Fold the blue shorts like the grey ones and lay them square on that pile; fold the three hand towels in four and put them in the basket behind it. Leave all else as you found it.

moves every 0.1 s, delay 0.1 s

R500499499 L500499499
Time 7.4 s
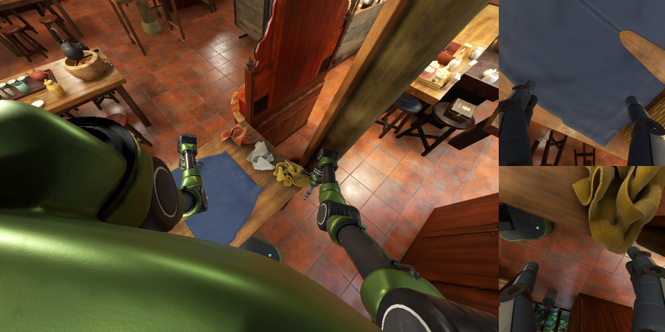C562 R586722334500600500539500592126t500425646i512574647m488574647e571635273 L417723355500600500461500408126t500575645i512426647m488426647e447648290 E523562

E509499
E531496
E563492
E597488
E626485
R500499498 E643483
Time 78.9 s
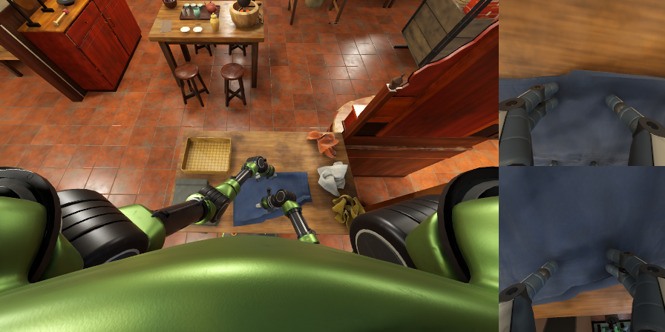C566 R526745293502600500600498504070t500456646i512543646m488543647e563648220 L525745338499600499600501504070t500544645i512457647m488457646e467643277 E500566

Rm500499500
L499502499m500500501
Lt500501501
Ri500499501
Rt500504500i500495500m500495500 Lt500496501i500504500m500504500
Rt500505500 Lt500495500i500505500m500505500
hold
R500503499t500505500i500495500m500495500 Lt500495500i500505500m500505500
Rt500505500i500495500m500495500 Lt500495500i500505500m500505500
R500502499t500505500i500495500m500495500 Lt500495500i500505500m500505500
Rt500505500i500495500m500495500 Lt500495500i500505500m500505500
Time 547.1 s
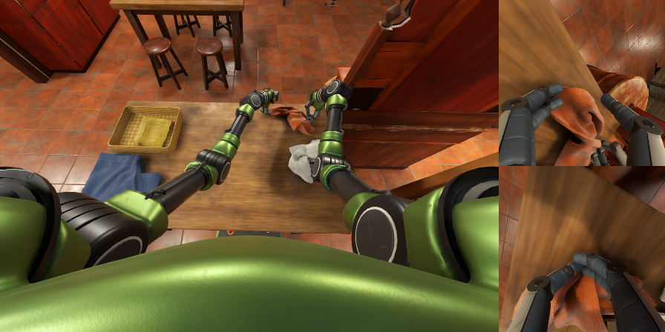C566 R581677403499600501549502413000t500495644i512497643m488506646e570630303 L530672417537584541556445562055t500537645i512465646m488465647e468627303 E500566

R467501499500497500500 L468500494i500499501m500496500
R467501499500497500500 L468501494
R466501499500497500500 L468500494
R466501499500497500500 L467501494
R466502499500497500500 L467500494i500498500m500495501
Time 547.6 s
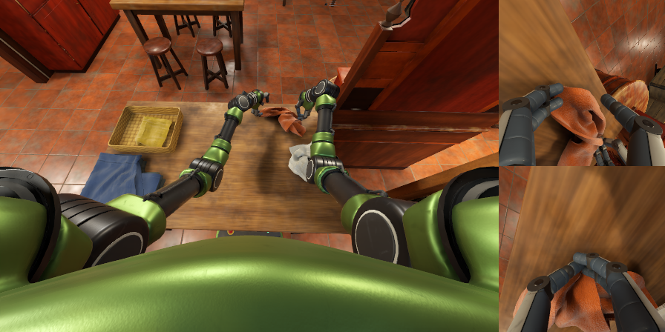C566 R568677403499600501553502415000t500495644i512497643m488506646e565631302 L518672415537584541556445562055t500537645i512465647m488465646e462632298 E500566

R467501499500497500500 L467501494
R467501499500497500500 L468501494
R467501498500497500500 L467501494i500498500
R467501499500497500500 L468501494
R467501499500497500500 L467501494i500497500
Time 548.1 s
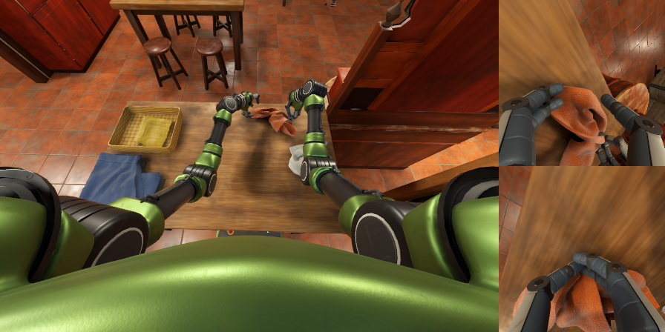C566 R554677403499600501557501418000t500495644i512497643m488506646e559632302 L503672413537584541556445562055t500537645i512465646m488465646e455637294 E500566

R467501499500497500500 L468501494
R466501499500497500500 L467501494m500494501
R468501499500497500500 L469501494
R473501499 L474501495
R480501499500498500500 L480501496
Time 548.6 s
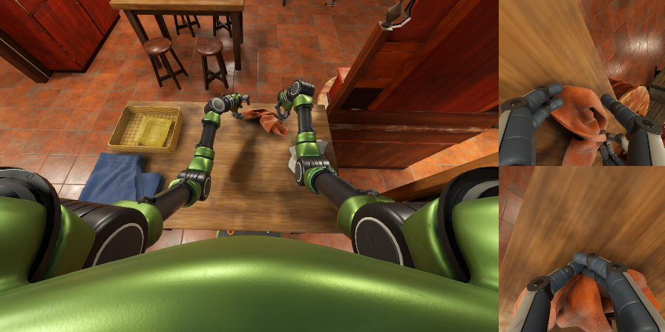C566 R541677403499600501560501420000t500495644i512497643m488506646e554632302 L491672411537584541556445562055t500537645i512464646m488465647e450639291 E500566

R487501499 L488501498i500498501
hold
Li500498501m500494501
hold
hold
L499498499t500499500i500500499m500498500
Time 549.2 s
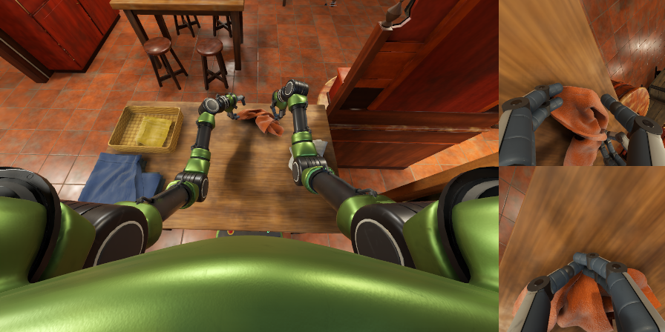C566 R537677403499600501561501421000t500495644i512497643m488506646e553631303 L487672410537584541556445562056t500537645i512464647m488464647e449639290 E500566

L500495499t500494499i500505499m500504499
L501492499499501502500t500497500i500503500m500502500
L502489500497501504500t500493499i500505500m500506499
L504490500494502507500t500501500i500500501m500501500
L504493500491503510500
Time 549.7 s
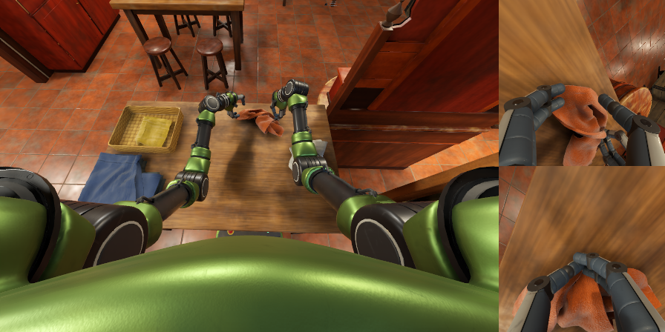C566 R537677403499600501561501421000t500495644i512497643m488506646e553631302 L487670410535585539558448563047t500532645i512468646m488468646e450639291 E500566

L504496500489504512500i500499500
L504498499488504513500
L505498499487504513500
L505498499487504513500
L505498500488504513500
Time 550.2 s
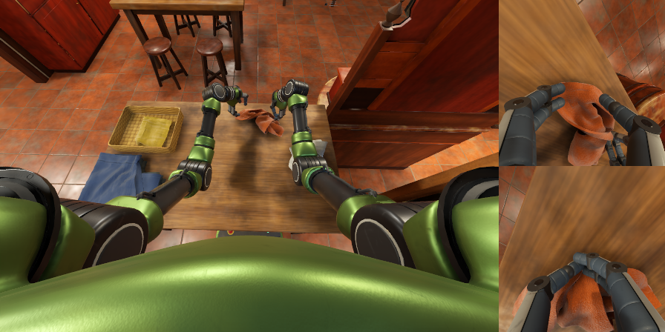C566 R537677403499600501561501421000t500495644i512497643m488506646e553631302 L489669409520596521569471566049t500534645i512467647m488468646e454632301 E500566

L505499500488504513500
L506499499488504513500
L505499499488504512500
L505499499490503510500
L503499499492503508500
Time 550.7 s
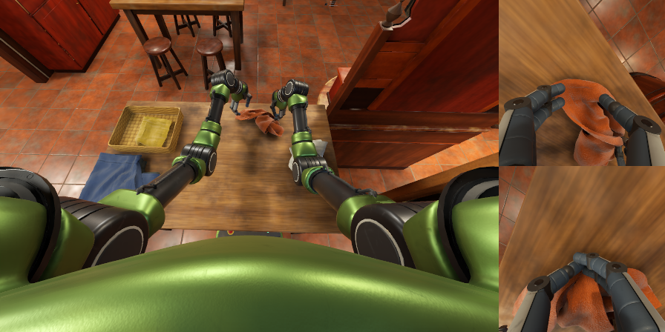C566 R537677403499600501561501421000t500495644i512497643m488506646e553631302 L491669409505600505575493565049t500534645i512467647m488468646e458624309 E500566

L502499499495502505500
hold
hold
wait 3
L500500499
L501501500
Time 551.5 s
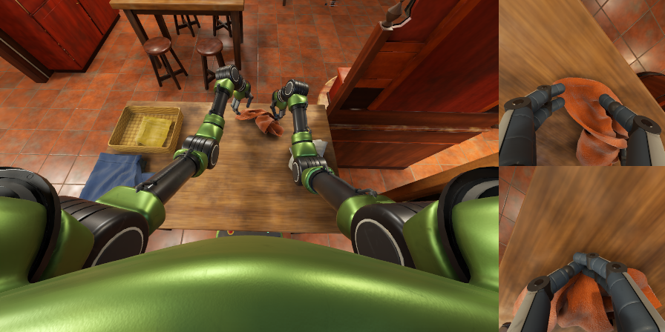C566 R537677403499600501561501421000t500495644i512497643m488506646e553631302 L491669409499600499577502564049t500534645i512467647m488468646e460619314 E500566

hold
hold
hold
L498504498500499500500
L496508496
L494512495500498501500
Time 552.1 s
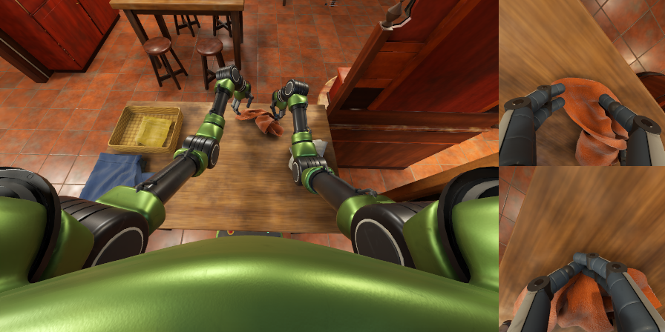C566 R537677403499600501561501421000t500495644i512497643m488506646e553631302 L492670409499600499577502564049t500534645i512467647m488468646e461618314 E500566

L494512495
L496508497
L498504498501499500500
hold
hold
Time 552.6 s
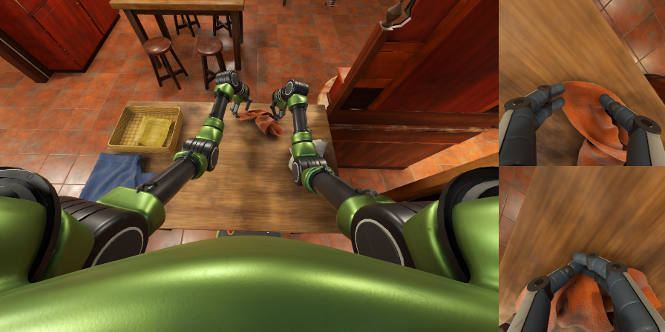C566 R537677403499600501561501421000t500495644i512497643m488506646e553631302 L490674408498600499576502565049t500534645i512467647m488468646e460620312 E500566

L500500499500500500500
hold
hold
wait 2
L499501499
L499503498
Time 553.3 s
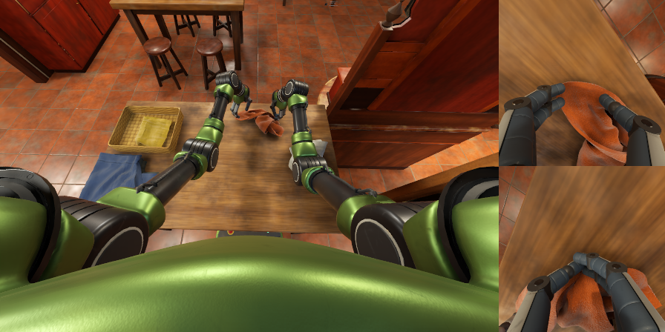C566 R537677403499600501561501421000t500495644i512497643m488506646e553631302 L490674408498600499575502566049t500534645i512467647m488468646e460621312 E500566

L499505498
L500505499
L500505499
L500504499
L500505499
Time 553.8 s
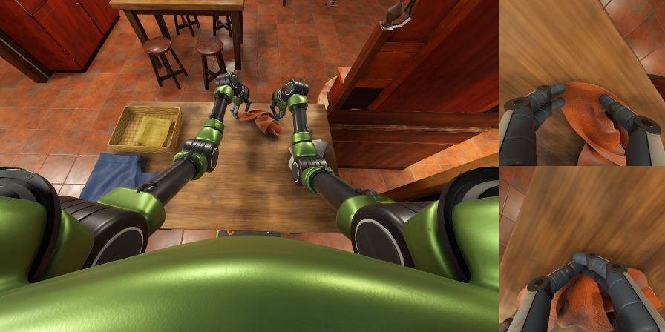C566 R537677403499600501561501421000t500495644i512497643m488506646e553631302 L490676408498600499575502566049t500534645i512467647m488468646e460621312 E500566

L500505499t500500501
R500499499 L500499499
hold
Lm500500501
hold
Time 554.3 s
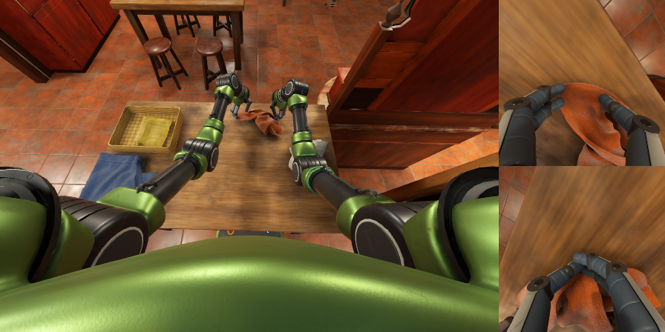C566 R537677403499600501561501421000t500495644i512497643m488506646e553631302 L490676408498600499575502566049t500533646i512467647m488467646e460621312 E500566

Lt500501500
L499500498t500502500
hold
L499501498
L500502499m500499500
L500502499
hold
hold
Lm500499500
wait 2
L499502498t500495500i500505500m500505500
hold
L498502497
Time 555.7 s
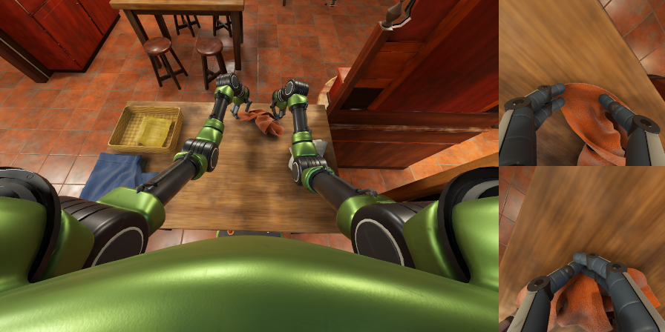C566 R537677403499600501561501421000t500495644i512497643m488506646e553631302 L490676408498600500575502566045t500532645i512470647m488469647e460621312 E500566

L497503497499500500500t500495500i500505500m500505500
L497503496t500495500i500505500m500505500
L497502496t500495500i500505500m500505500
L497502496t500495500i500505500m500505500
L497503496500500500500t500495500i500505500m500505500
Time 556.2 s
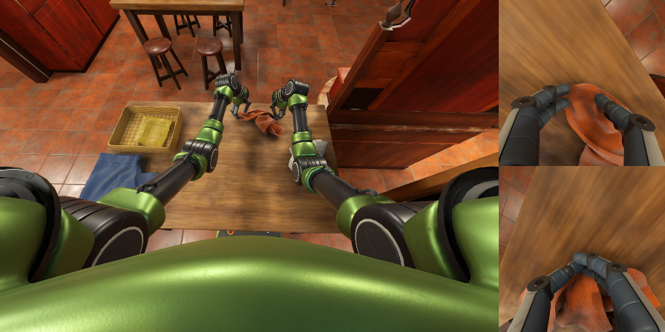C566 R537677403499600501561501421000t500495644i512497643m488506646e553631302 L489676408499600499575502566035t500527645i512475646m488475647e459621312 E500566

L497503497t500495500i500505500m500505500
L497502497t500495500i500505500m500505500
L497502497t500495500i500505500m500505500
L497502497t500495500i500505500m500505500
L497502497t500495500i500505500m500505500
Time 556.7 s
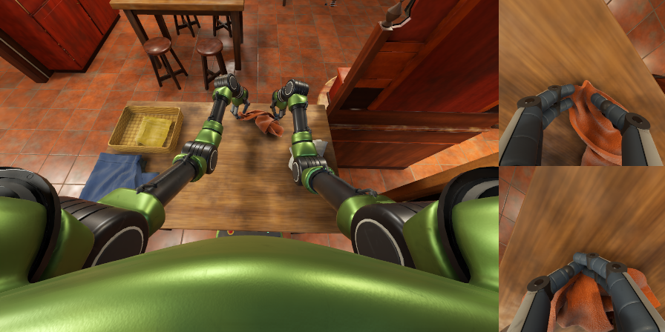C566 R537677403499600501561501421000t500495644i512497643m488506646e553631302 L488676407499600499575501566021t500521645i512483647m488481646e459622310 E500566

L497502497t500495500i500505500m500505500
L496502497t500495500i500505500m500505500
L496502496t500495500i500505500m500505500
Lt500495500i500505500m500505500
L497503496t500495500i500505500m500505500
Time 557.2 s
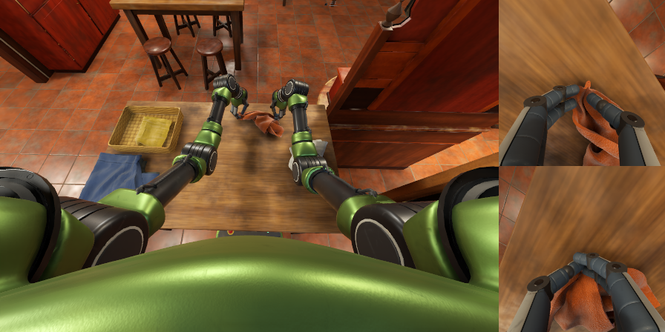C566 R537677403499600501561501421000t500495644i512497643m488506646e553631302 L487676406499600499575501566009t500515646i512489647m488487646e458623310 E500566

L497503497t500495500i500505500m500505500
L496503496t500499500i500505500m500505500
Li500506500m500505500
L497503497t500500499i500506499m500506499
L498502498i500506499m500506499
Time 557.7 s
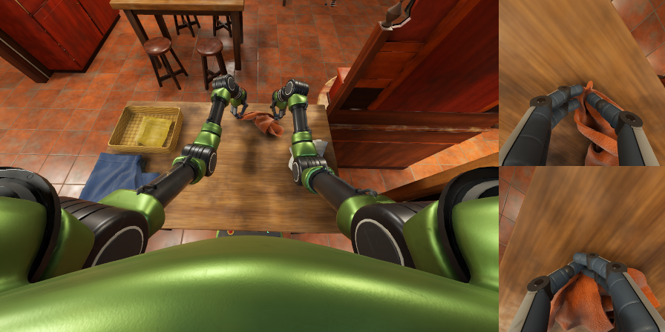C566 R537677403499600501561501421000t500495644i512497643m488506646e553631302 L487676405499600499575501566006t500516646i512493647m488491647e458624309 E500566

Li500506499m500506499
hold
Lt500498499m500506499
Lt500494498i500505498m500505498
Lt500481491i500515492m500514493
Lt500469483i500523486m500523487
Lt500466479i500526483m500526484
Lt500467481
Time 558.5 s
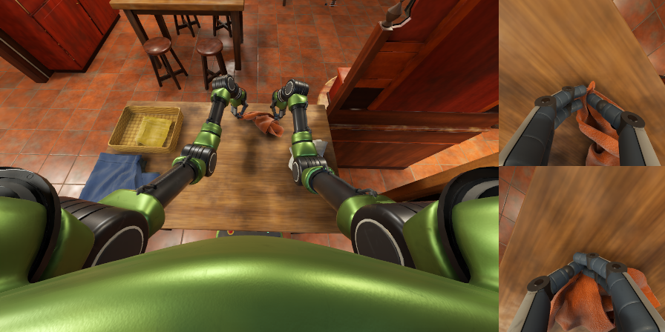C566 R537677403499600501561501421000t500495644i512497643m488506646e553631302 L486677405499600499575502566000t500514644i512499646m488496646e458624309 E500566

Lt500469481i500525484
R500497499 L499499499t500469482
R500493499e500492502 L499494499e500491502
R500487499e500486502 L499489499e500485502
R499481500e500479502 L500481499e500478502
R499476499e500475502 L500476499e500474502
R499471499e500472502 L500470499e500472502
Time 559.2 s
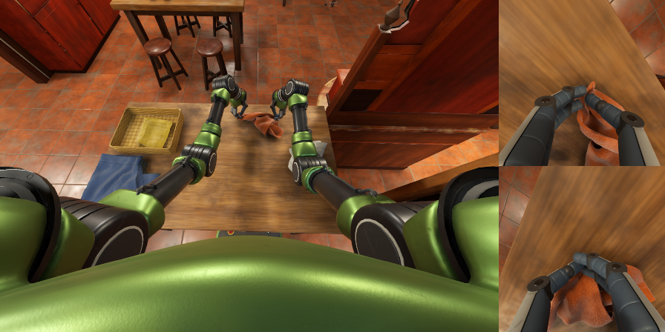C566 R537676402499600501561501421000t500495644i512497643m488506646e553630302 L486677405499600499575502566000t500513644i512499646m488496646e458623308 E500566

R500466499e500471503 L500466499e500470503
R500468499e500471503 L500467499e500470503
R500470499e500471502 L500470499e500470503
R500471499e500471502 L500471499e500470502
R500471499e500471502 L499471499e500470502
